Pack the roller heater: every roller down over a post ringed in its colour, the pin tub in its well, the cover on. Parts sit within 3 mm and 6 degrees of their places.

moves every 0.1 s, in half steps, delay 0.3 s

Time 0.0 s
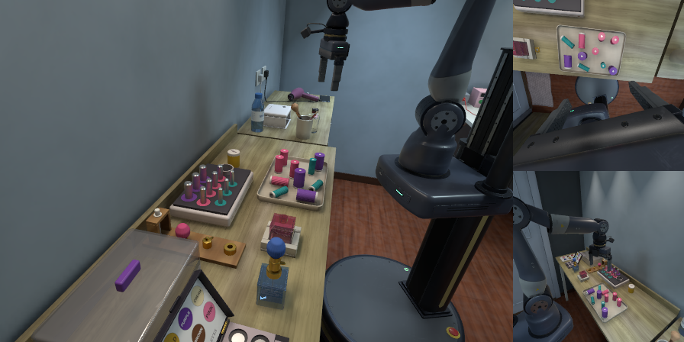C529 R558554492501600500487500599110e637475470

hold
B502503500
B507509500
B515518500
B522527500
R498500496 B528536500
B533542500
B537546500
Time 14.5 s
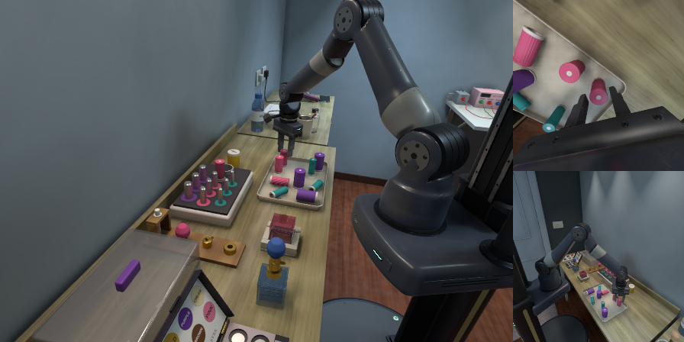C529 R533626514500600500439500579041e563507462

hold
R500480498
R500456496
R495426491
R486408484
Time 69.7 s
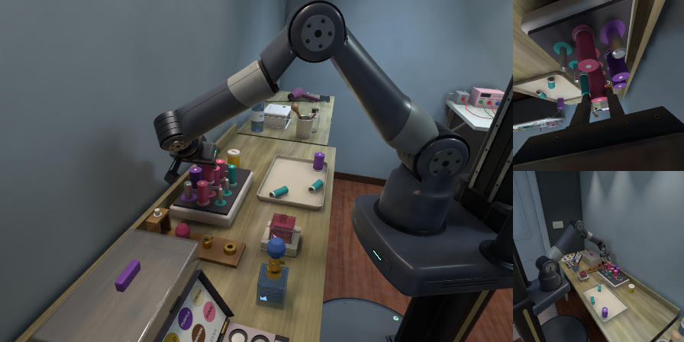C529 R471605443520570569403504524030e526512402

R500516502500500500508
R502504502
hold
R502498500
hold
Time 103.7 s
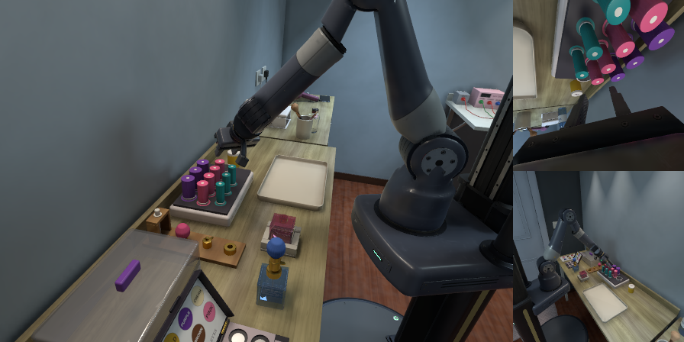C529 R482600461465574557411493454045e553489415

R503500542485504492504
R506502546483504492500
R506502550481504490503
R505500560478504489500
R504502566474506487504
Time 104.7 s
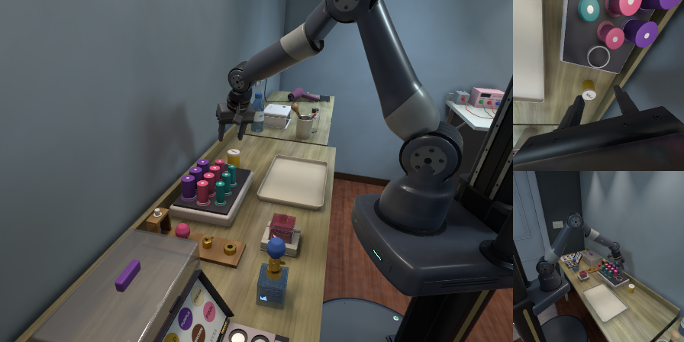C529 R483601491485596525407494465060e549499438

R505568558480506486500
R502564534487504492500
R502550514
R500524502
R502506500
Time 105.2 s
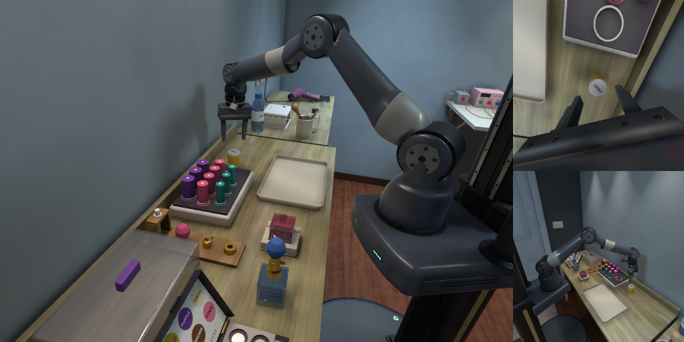C529 R485614510500600501404500472063e541522457

hold
hold
hold
hold
R500498498
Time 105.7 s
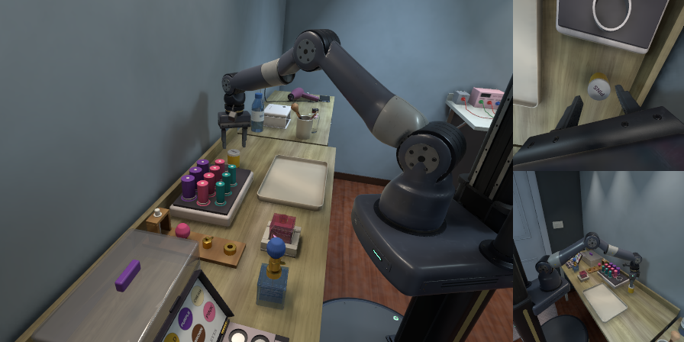C529 R485619511500600500404500472063e540524458

R500496496
hold
R502498498
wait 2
R500508502
R500520504
R500534504
R502538502
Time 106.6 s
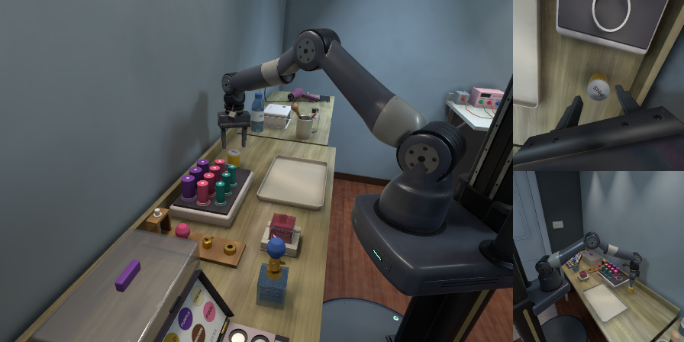C529 R485619511500600500404500472063e540525458

R502534500
R502524498500500500479
R502512498
R502504500
hold
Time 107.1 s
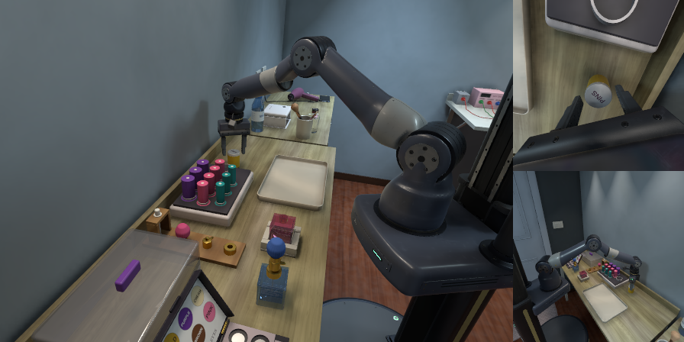C529 R485627512500600500404500472063e539529460

hold
hold
R500500498500500500495
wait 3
R502480498
R501458496
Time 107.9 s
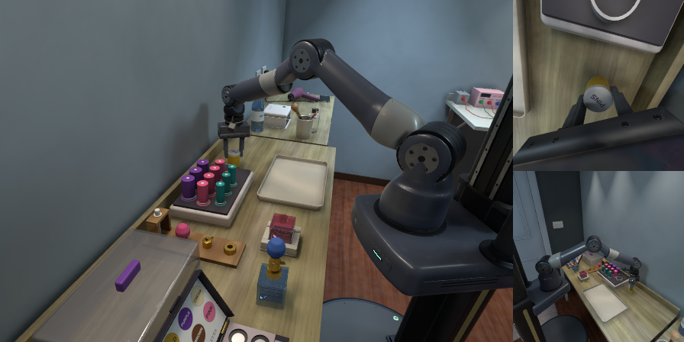C529 R485629512500600500404500472046e538530460

R501430490
R499412478
R494410454
R492422433
R490446415
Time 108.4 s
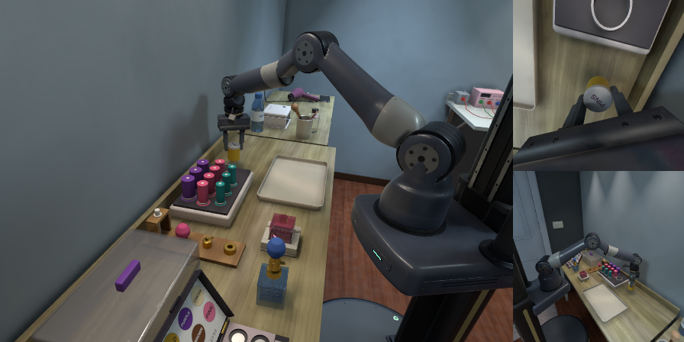C529 R484616510500600500404500472046e540522457

R490466404
R488482401
R489492409
R492512438
R499528474
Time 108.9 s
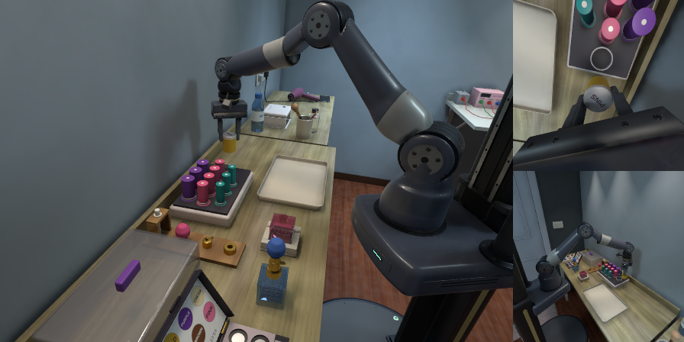C529 R481603487500600500404500472046e543507442

R501522494
hold
hold
hold
R500510502
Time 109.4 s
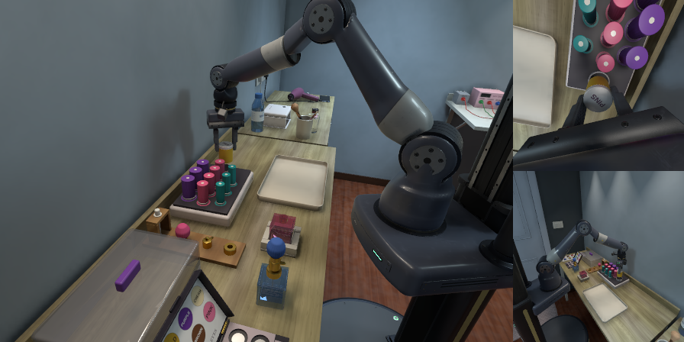C529 R480607479500600500404500472046e542506439

R500522502
R500528502
R500522500
R502514500
hold
hold
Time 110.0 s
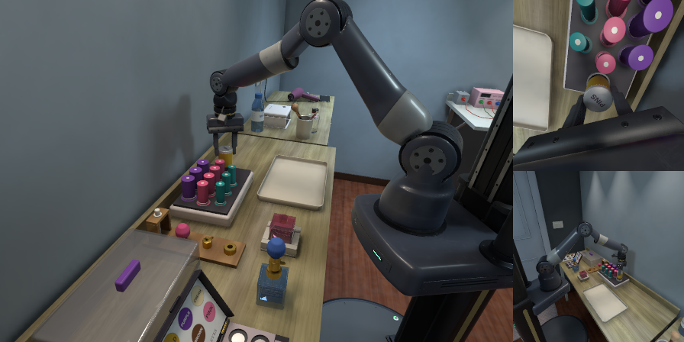C529 R480612479500600500404500472046e540508440

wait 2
R500498498500500502500
hold
R502500498
R502502498
R502506500
R502510500
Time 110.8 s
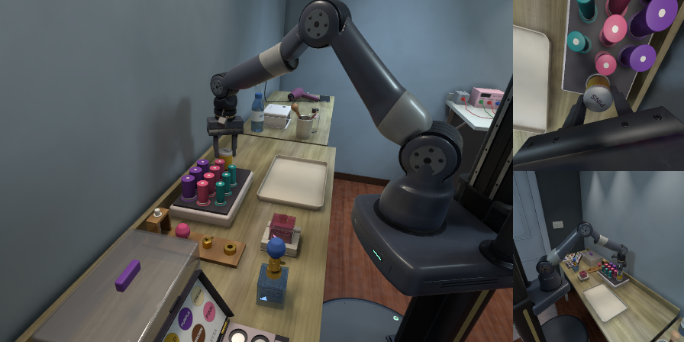C529 R480613479499600500404499472046e540508440

R502510500
R500508500
R500508500
R502508500
hold
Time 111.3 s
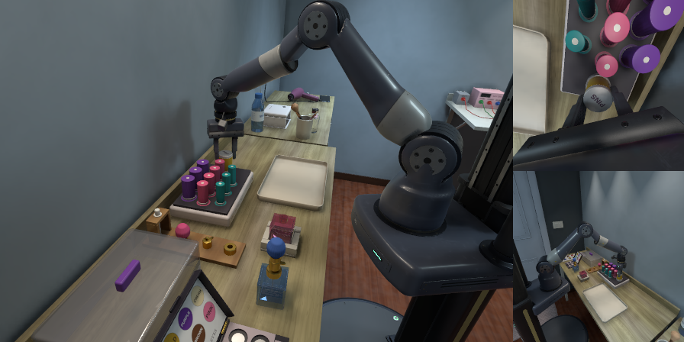C529 R480615479499600500404499472046e539510441

R502502500
hold
hold
R502498498
hold
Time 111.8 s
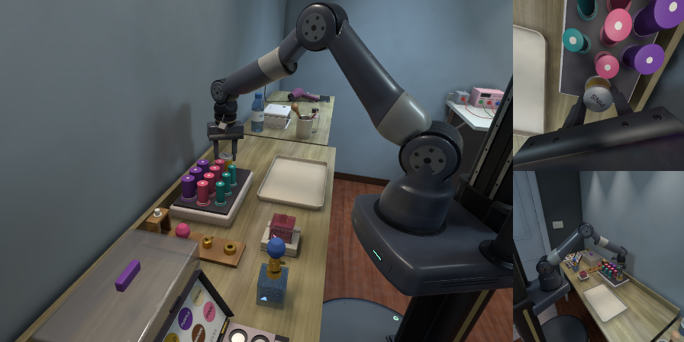C529 R480617479499600500404499472046e538510441

R502498500500500500510
R502498500500500500508
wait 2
R500488500
R502470500
R501444494
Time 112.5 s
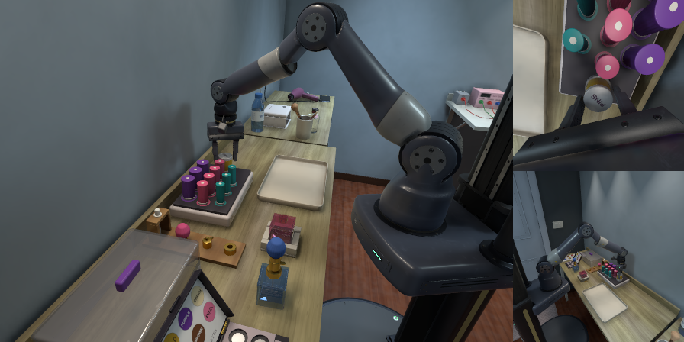C529 R480617479500600500404499472054e538510441

R498420486500502500500
R491424461500504500500
R483452426500508500500
R478482402500510500497
R475494394500512500500
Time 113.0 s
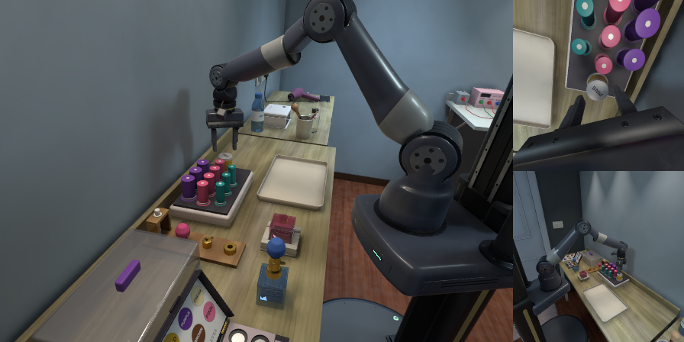C529 R479602475499600500404499473054e543503436

R475498396498512500496
R475498396498512500500
R475498396498512500500
R475500394500512500500
R473500396500510500497
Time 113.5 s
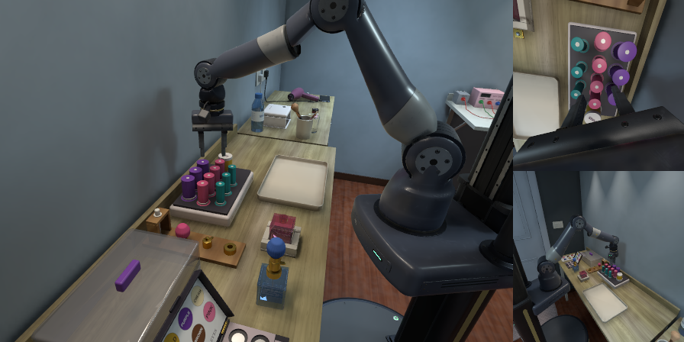C529 R472600448500600500401500484049e541499423

R475498398498510500500
R475498396498512500500
R475498398498512500500
R475500394500512500497
R475500396500512500500
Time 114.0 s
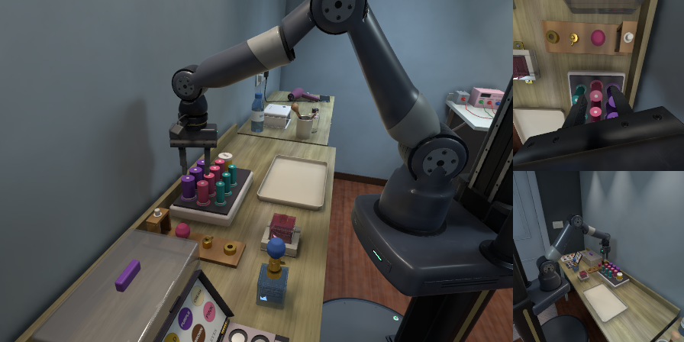C529 R464600420500600500400500495046e538500410

R475498396498512500500
R475498398498512502500
R475498398500510500500
R475498396500510500500
R475498394498512500496
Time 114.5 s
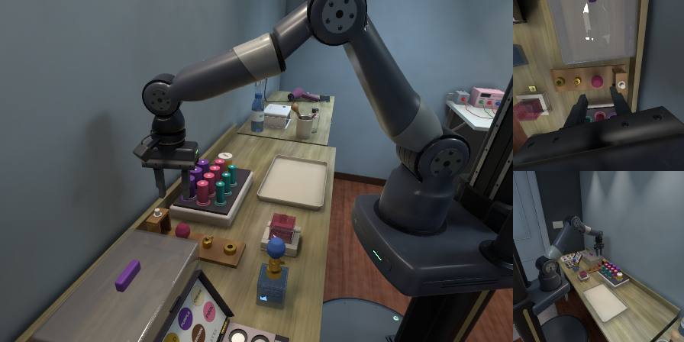C529 R457600392500600500400500506043e533504397

R477498396498512500500
R476504400498512500500
R476514404500510502500
R483524426500508502500
R491532457498506500500
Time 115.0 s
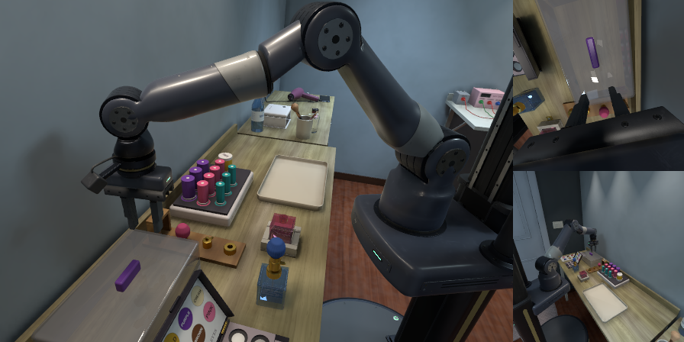C529 R450600364500600500401500517039e527514384

R496530482
hold
R502500500
hold
hold
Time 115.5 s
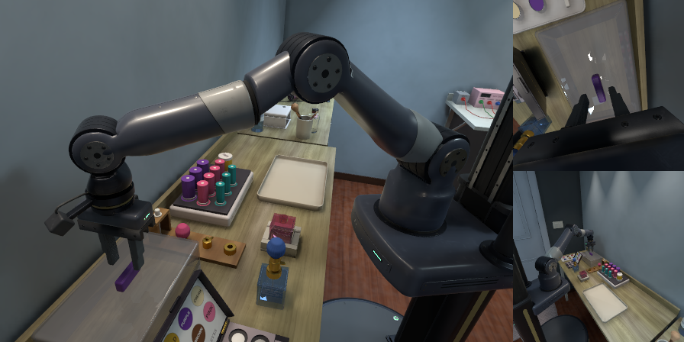C529 R447607352500600500402500521039e523522377

hold
hold
R503498506
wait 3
R500508502
R500516504500502500500
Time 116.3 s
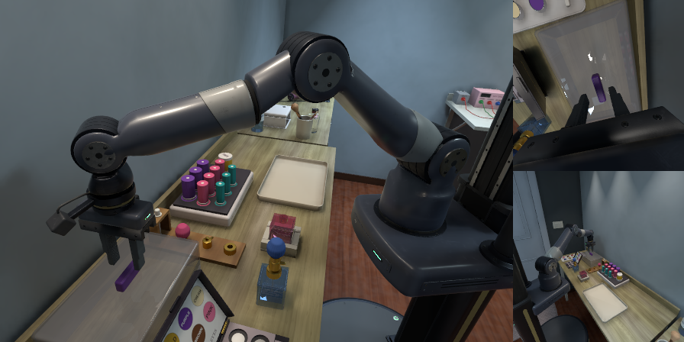C529 R447607353500600500402500521039e524521378

R500526504
R502532504
R502530504
R502518502500500502468
R502510502
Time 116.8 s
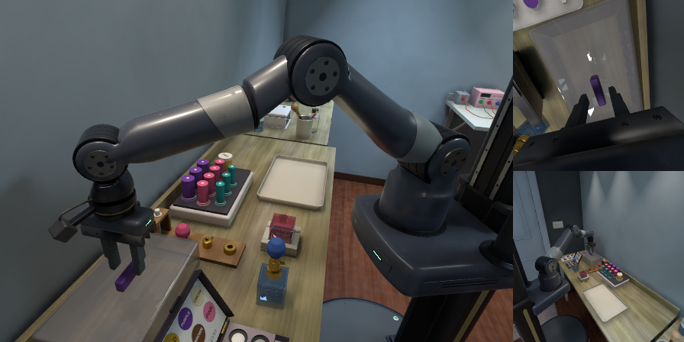C529 R447612353500600500402500522039e523523377

R502504500500500500500
hold
hold
hold
R502476502
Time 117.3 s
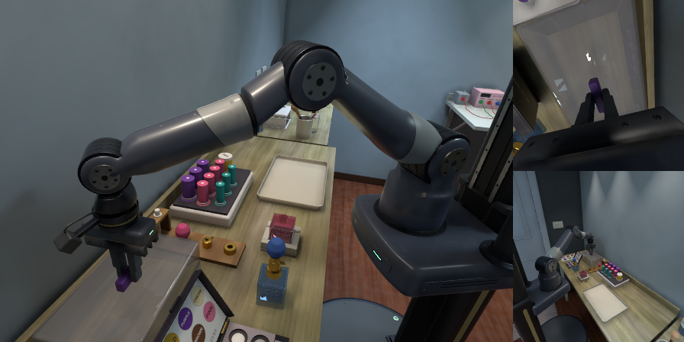C529 R447616353500600500402500522016e522525377

R502452504
R503418508
R504398514
R507392527
R514400545
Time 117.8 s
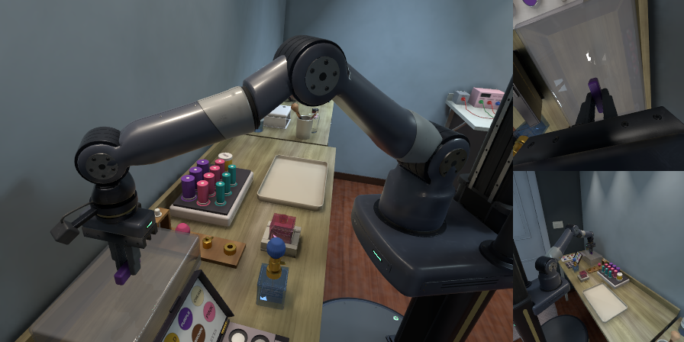C529 R447607354500600500402500522015e524521378

R519420570
R525446590
R527474602500502500500
R529488607
R529496607
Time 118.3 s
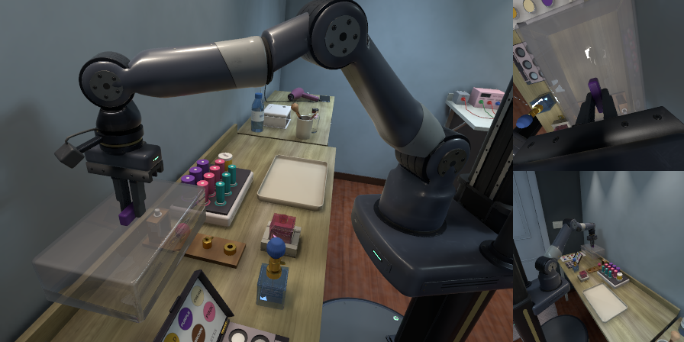C529 R451584368500600500402500522015e532507387

R530496611
R529496607
R529498609
R529498609
R529496609
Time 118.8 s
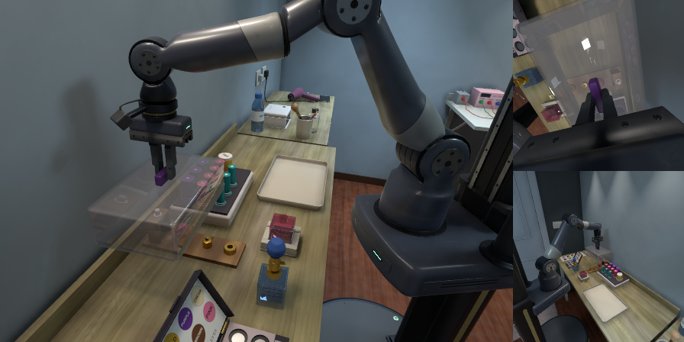C529 R458583397499600499403500523015e539498400

R531496609
R531496607502502500500
R529496607
R529498607
R529498607
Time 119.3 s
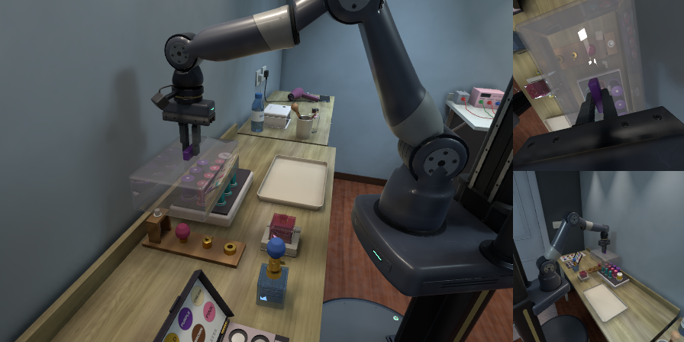C529 R466583426500600500403500523015e544494412

R529496601
R524496580
R517498556
R509498527
hold
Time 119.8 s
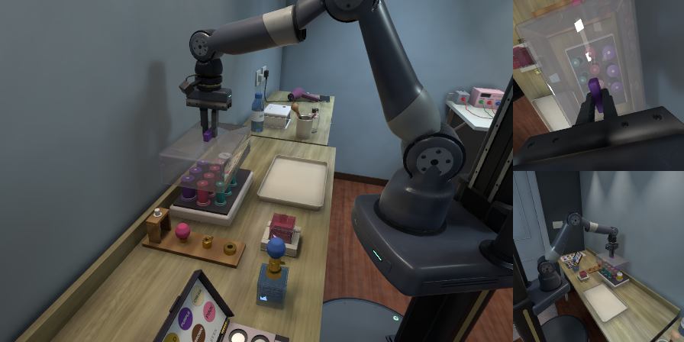C529 R473583453500600500403500523015e547494423

hold
R500496498
R500498498
R502508500
R504522500
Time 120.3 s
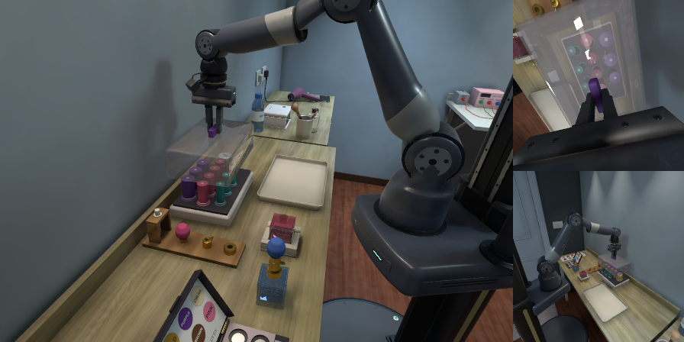C529 R474583457500600500403500524015e547495425

R504540500
R502552498
R502558500
R502556500
R502546500
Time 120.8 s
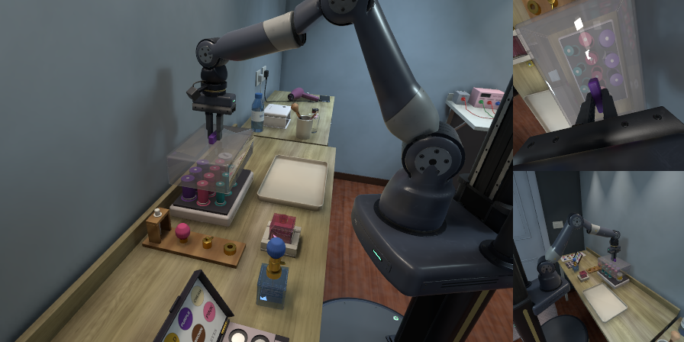C529 R474591457500600500403500524015e545497426

R502536500
R502524500
R504516500
R502512500
R502510500
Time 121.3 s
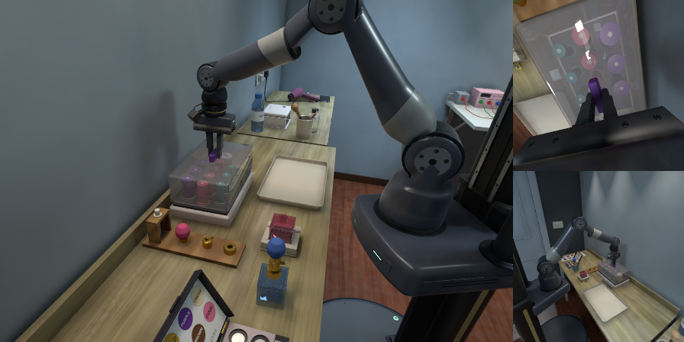C529 R474604457500600500403500524015e541501427

R502506500
hold
hold
hold
hold
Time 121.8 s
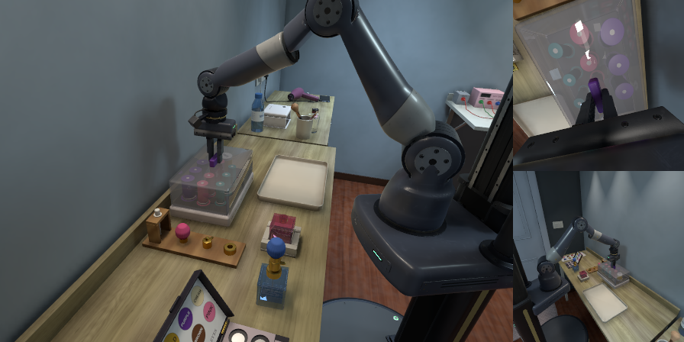C529 R475606457500600500403500524015e540502428

R502498498
hold
R502500498
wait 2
R500500498500500500513
hold
R502500500
hold
R502490500500500500504
R502476500
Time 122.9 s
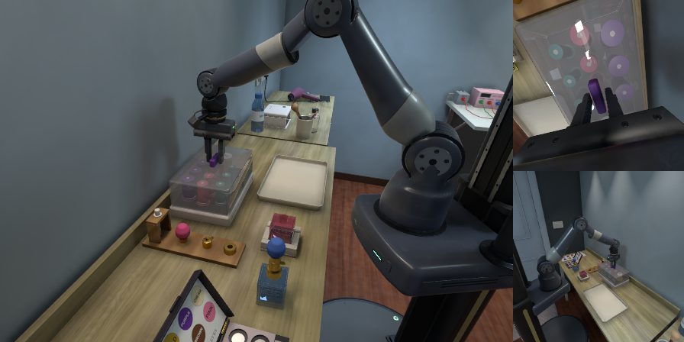C529 R474607456500600500403500523028e540502428

R504456500500500500511
R506434499
R515424494500500500514
R531430488
R546444482500500500513
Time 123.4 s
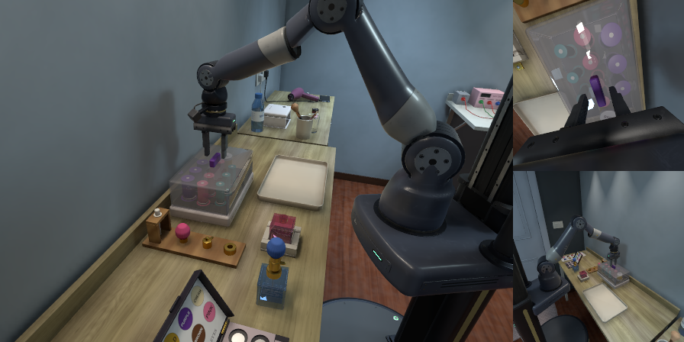C529 R475598456500600500403500523043e543499426

R560458479
R562470478500500500506
R550480484
R531490490
R513496494
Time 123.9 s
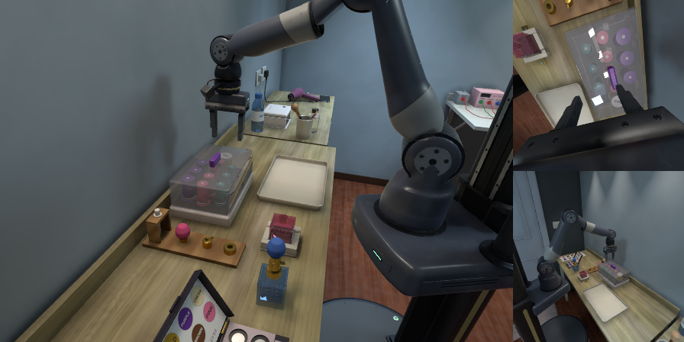C529 R487584452500600500403500523070e557488421

hold
hold
hold
hold
hold
